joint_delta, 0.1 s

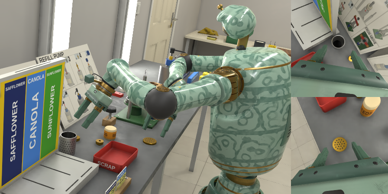R joints 95 -6 -98 105 -137 68 15, 346 204 46, 6 52 -85, 99 -12 0, 76. L joints 91 78 -77 117 -164 115 54, 507 478 122, 31 45 -84, 82 -57 -1, 76. Torso joints 211. Base. Camera -173 1468 639, 39 -86 -32, -88 -46 15

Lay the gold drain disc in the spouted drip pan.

R502500501502500501501500 L494488490469500503523500 B500500500
